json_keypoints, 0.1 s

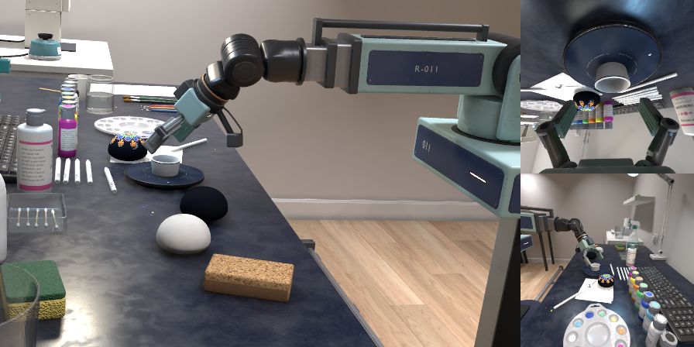R 668 -101 66, 52 -37 -77, 58 81 0, 96. Camera 822 1215 419, -24 -93 -29, -97 22 10
{"arm": {"points": [606.3, -56.5, 158.3, 634.6, -148.3, 65.9, 702.1, -54.0, 65.7]}}

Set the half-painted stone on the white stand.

{"arm": {"points": [626.5, -108.5, 169.7, 657.1, -200.0, 77.7, 723.0, -104.5, 77.9]}}
